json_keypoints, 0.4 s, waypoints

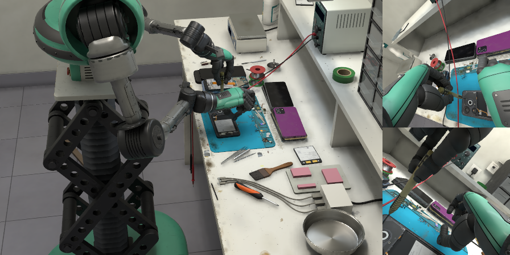R 427 52 814, 60 12 -79, 77 16 62, 15, tips 17 26 106, 17 68 108, 7 44 74, -10 40 66, -21 39 59. L 361 139 880, 1 5 -100, -85 -53 -3, 6, tips 15 -36 125, 23 -57 125, 6 -58 125, -10 -41 61, -21 -40 55. Base. Camera 75 -1509 1888, 9 81 -58, 99 -12 -1
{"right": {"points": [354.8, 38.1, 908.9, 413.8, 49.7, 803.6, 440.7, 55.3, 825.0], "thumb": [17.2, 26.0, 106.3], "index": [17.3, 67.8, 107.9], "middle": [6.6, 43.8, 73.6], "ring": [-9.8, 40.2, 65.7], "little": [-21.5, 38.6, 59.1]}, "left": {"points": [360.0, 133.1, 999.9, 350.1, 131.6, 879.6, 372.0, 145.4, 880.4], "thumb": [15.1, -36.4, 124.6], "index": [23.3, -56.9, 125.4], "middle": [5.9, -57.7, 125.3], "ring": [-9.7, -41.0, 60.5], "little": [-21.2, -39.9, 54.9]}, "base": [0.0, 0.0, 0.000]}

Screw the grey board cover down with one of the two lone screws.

{"right": {"points": [354.8, 37.9, 908.8, 413.8, 49.5, 803.5, 440.8, 55.2, 825.0], "thumb": [17.3, 25.1, 106.6], "index": [16.9, 68.1, 107.8], "middle": [6.6, 43.8, 73.7], "ring": [-9.9, 40.2, 65.8], "little": [-21.2, 38.6, 59.2]}, "left": {"points": [359.7, 132.9, 997.9, 352.2, 133.0, 877.7, 369.1, 143.7, 878.3], "thumb": [15.5, -39.2, 123.9], "index": [23.4, -55.1, 125.1], "middle": [5.9, -56.4, 124.9], "ring": [-9.8, -40.9, 60.5], "little": [-20.8, -40.0, 55.1]}, "base": [-0.2, 0.0, 0.000]}
